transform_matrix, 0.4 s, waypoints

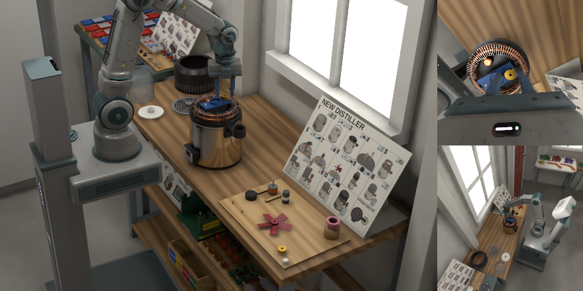R 460 3 253, 1 0 -100, 93 -36 1, 38. Base. Camera -460 -1819 1363, 37 75 -55, 90 -44 0
matrix: 0.356 0.934 0.007 0.460 0.934 -0.356 0.004 0.003 0.007 0.005 -1.000 0.253; gripper: 0.038
base: 0.000 0.000 0.000

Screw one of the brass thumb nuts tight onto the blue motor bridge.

matrix: -0.567 0.823 0.001 0.460 0.823 0.567 -0.001 0.004 -0.002 0.000 -1.000 0.250
